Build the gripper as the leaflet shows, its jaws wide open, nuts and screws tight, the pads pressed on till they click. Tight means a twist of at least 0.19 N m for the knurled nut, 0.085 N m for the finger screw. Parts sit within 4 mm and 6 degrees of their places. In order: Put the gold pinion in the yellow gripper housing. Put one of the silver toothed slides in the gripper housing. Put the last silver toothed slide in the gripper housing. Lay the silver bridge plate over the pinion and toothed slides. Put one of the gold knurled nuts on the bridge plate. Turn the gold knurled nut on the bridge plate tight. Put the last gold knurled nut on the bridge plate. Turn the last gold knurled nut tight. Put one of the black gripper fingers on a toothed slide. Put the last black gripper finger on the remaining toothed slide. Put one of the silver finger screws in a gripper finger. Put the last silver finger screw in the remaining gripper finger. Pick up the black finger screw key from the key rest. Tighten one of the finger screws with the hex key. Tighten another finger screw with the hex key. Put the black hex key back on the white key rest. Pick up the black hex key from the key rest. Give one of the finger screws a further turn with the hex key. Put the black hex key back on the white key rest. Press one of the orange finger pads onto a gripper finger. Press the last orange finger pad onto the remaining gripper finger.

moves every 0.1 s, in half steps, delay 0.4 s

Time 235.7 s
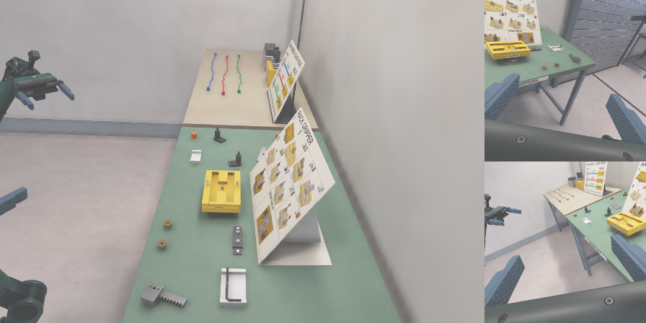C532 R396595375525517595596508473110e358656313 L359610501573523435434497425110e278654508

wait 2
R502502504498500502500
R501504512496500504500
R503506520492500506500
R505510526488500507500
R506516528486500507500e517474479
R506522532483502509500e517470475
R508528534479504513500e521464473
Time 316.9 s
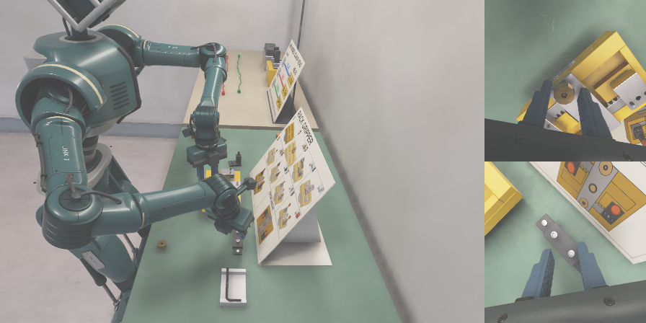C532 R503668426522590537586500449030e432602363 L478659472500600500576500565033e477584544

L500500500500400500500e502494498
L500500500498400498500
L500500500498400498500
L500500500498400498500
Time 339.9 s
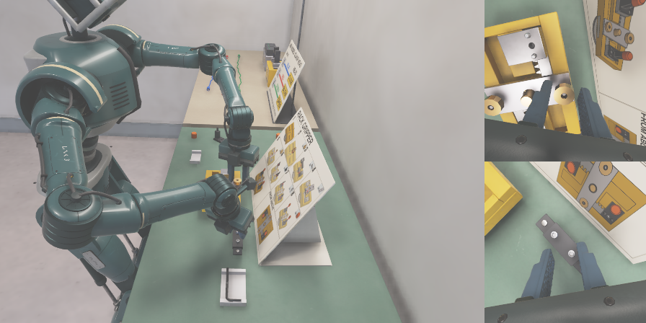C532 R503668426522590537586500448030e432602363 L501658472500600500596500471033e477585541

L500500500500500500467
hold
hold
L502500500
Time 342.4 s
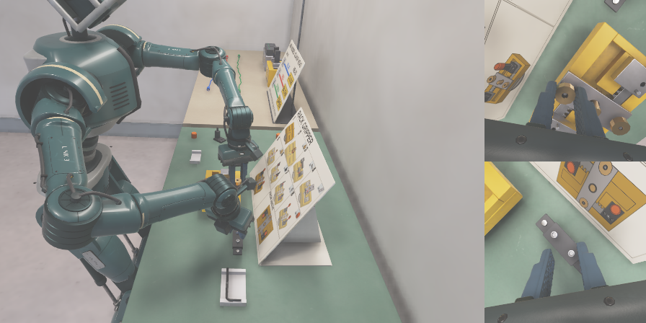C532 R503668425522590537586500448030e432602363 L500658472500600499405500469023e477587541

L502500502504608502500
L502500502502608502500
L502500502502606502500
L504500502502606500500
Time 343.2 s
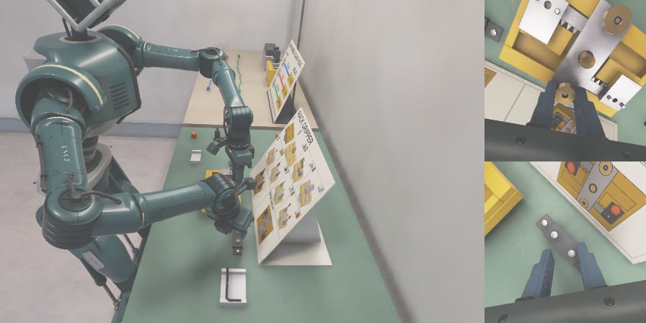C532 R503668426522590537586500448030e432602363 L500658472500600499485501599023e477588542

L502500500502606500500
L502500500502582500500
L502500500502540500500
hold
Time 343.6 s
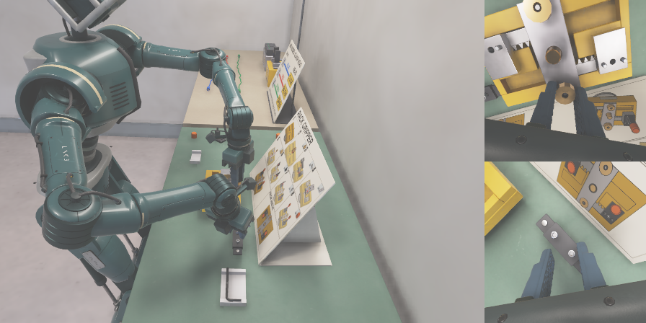C532 R503668426522590537586500448030e432602363 L500658472499600500554501584023e477588542

hold
L502500500500500498515
L502500500500500498510
hold
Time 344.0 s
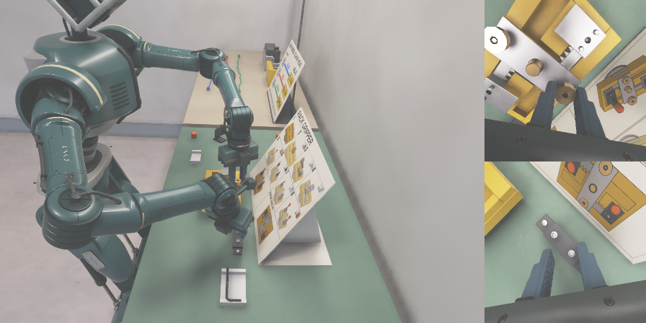C532 R503668426522590537586500448030e432602363 L500658472500600500587500550023e477588542

hold
L500500500500492500500
L500500500500456500500
L500500500500420500500
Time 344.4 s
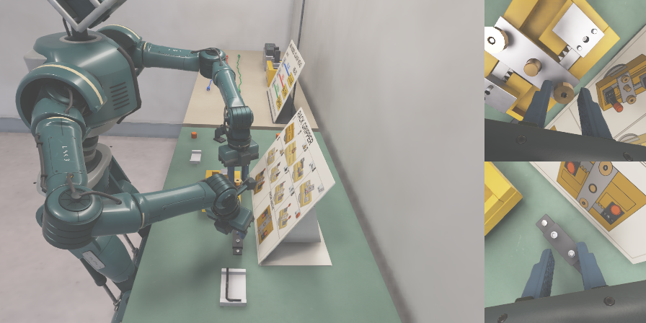C532 R503668426522590537586500448030e432602363 L501658473500600500587500550033e477588542

L500500498498404498500
L500500500498400498500
L500500500498398498500e500490500
L500500500498400498500
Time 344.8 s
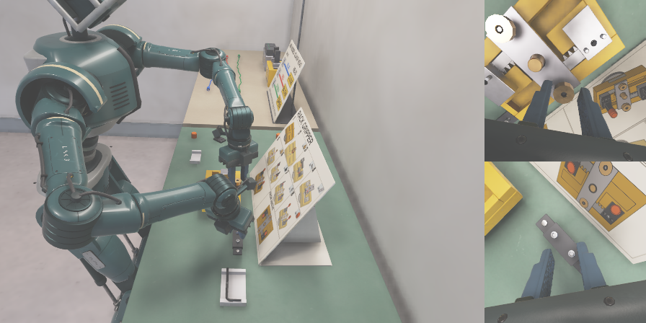C532 R503668426522590537586500448030e432602363 L501658473500600500567500575033e477588541

L500500500498400498500
L500502502500400498500
L500500500500400498500
L500500500498400498500
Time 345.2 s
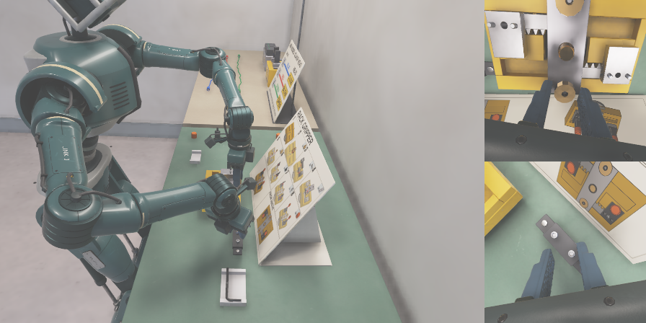C532 R503668426522590537586500448030e432602363 L501658472500600500506500600033e477587541

L500500500498400498500
L500500500498400498500
L500500500498400498500
L500500500498400498500
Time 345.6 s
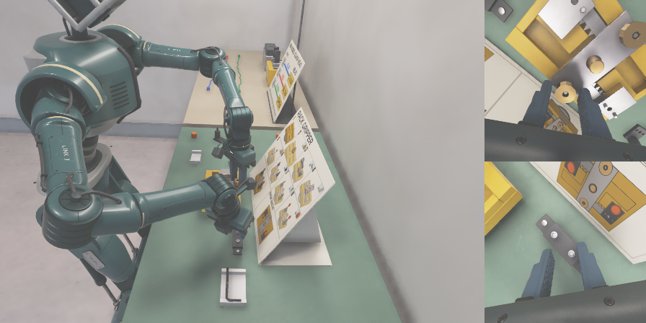C532 R503668426522590537586500448030e432602363 L501658472500600501435500576033e477587541

L500500500498398498500
L500500500498398498500
L500500500498400498500e500490500
L500500500498400498500
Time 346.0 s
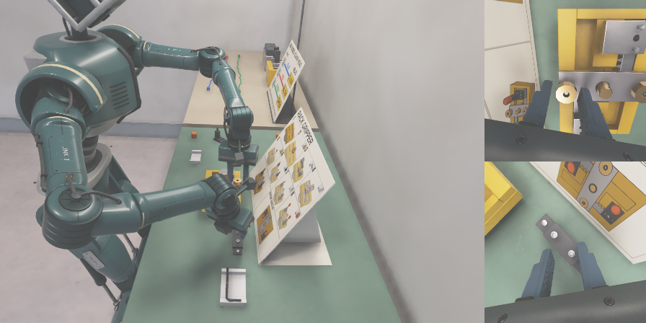C532 R503668426522590537586500448030e432602363 L501658472500600500400500510033e477587541

L500500500498400498500
L500500500498400500500
L500498500500400500500
L500500500500400498500
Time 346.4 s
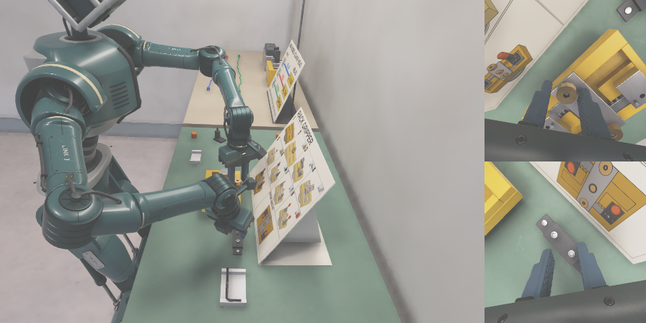C532 R503668426522590537586500448030e432602363 L501658472500600500422500437033e477586541

L500500500500400498500
L500500500498400498500
L500500500498400498500
L500500500500400498500
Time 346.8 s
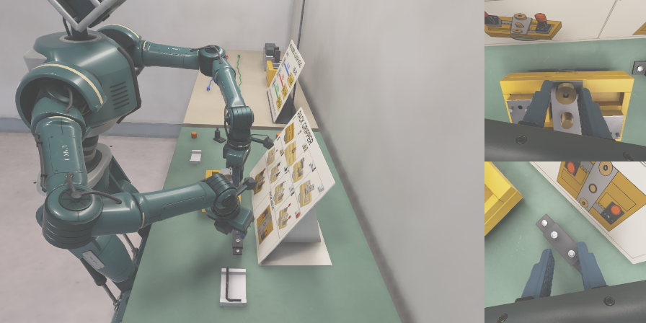C532 R503668426522590537586500448030e432602363 L501658472500600500487500401033e477586541

L500500500500400498500
L500500500498400498500
L500500500498400498500
Re500502500 L500500500498406498500e500490498
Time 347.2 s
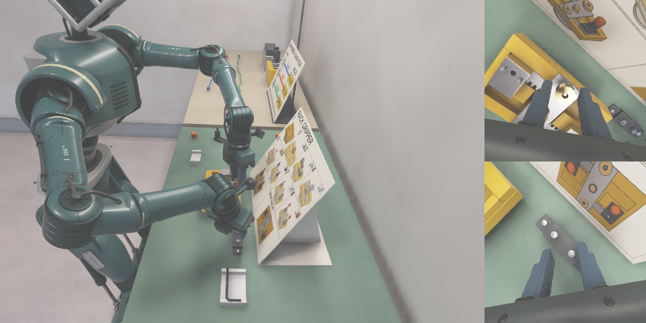C532 R503668426522590537586500448030e432602363 L501658472500600500567500426033e477585541

L500500500500442500500
L500500500500480500500
hold
L500500502500500500467
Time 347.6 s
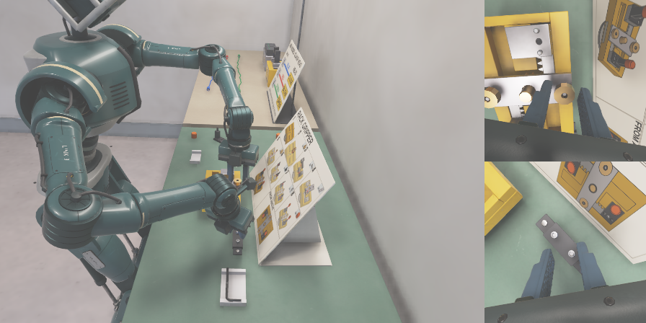C532 R503668426522590537586500448030e432602363 L501658472500600500599500483033e477585541

hold
L500500500
hold
L502500500500508500500
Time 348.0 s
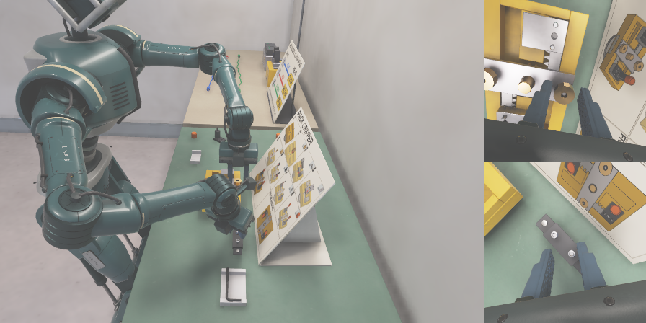C532 R503668426522590537586500448030e432602363 L501658472500600500600500500033e477584540

L502500500500544500500
L502500500500580500500
L502500500502596502500
L502500500502600502500
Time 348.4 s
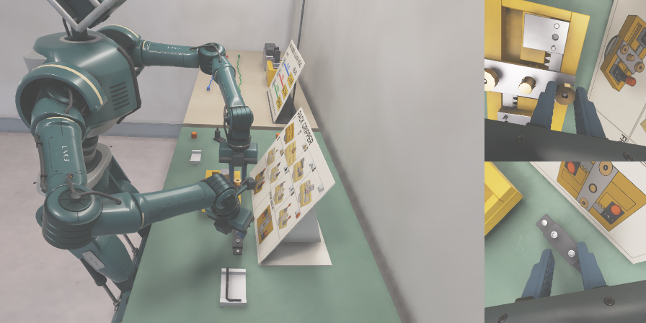C532 R503668426522590537586500448030e432602363 L500658473500600500600500498023e477584541

L500500500502600502500
L500500500502600502500
L500500500502600502500
L500500500504600502500
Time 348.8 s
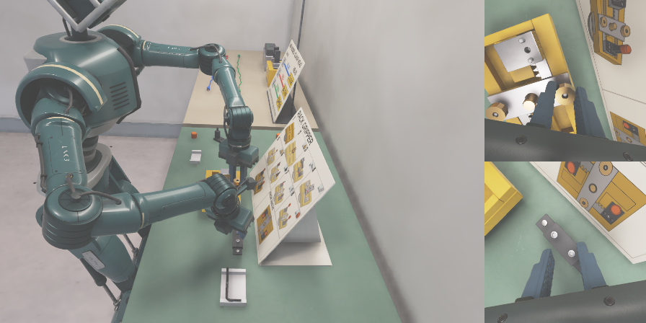C532 R503668426522590537586500448030e432602363 L501658472500600500576500436023e477585541

L500500502504602502500
L500500502504602502500
L500500502504600502500
L500500502504600502500
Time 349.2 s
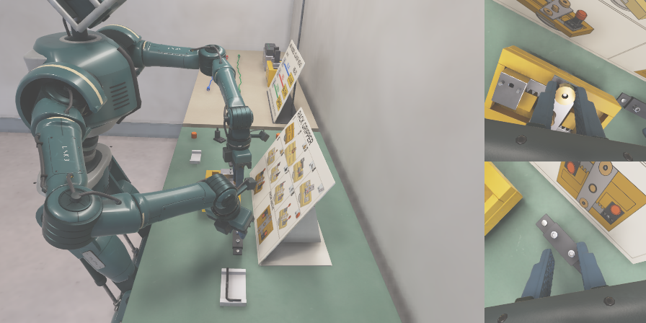C532 R503668426522590537586500448030e432602363 L501658472500600499511499401023e477586541

L500500502504600502500
L500500504502600502500
L500500504502600500500
L500500504502600500500
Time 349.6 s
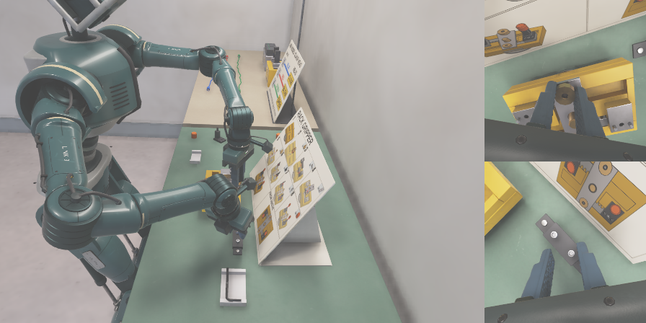C532 R503668425522590537586500448030e432602363 L501658472500600499446499416023e477586541

L502500504504600502500
L502500504504600502500
L502500504502600502500
L502500504502600502500
